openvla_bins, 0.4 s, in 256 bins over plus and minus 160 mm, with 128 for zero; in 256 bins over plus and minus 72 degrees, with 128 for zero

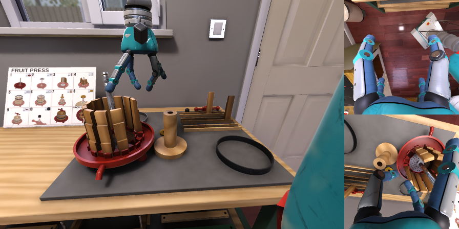R -75 -75 339, -2 91 41, -86 -23 46, 21, tips 0 -17 123, 95 0 109, 0 17 123, -96 0 108. L -441 -69 -105, 0 91 41, 70 -29 65, 126, tips 0 73 123, 73 0 123, 0 -73 123, -73 0 123. Base. Head -46 24. Camera 298, 0 -91 -41

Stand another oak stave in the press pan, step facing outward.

182 109 182 128 78 106 42 128 128 128 128 128 128 128 128 128 128 128 128 128 128 128 128 128 128 255 128 128 128 128 128 128 128 128 128 128 128 128 128 128 128 128 128
